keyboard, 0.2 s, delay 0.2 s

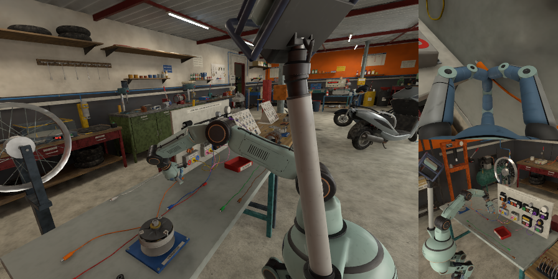R -188 512 975, 32 80 50, -44 60 -67, 2, tips 0 -9 130, 8 3 132, -9 3 132. Base. Camera 1333, -1 28 96, 100 5 0

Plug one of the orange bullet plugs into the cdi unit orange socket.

> r1 x2 thumb 0 1 -1 index -3 -1 -2 middle 2 -1 -1
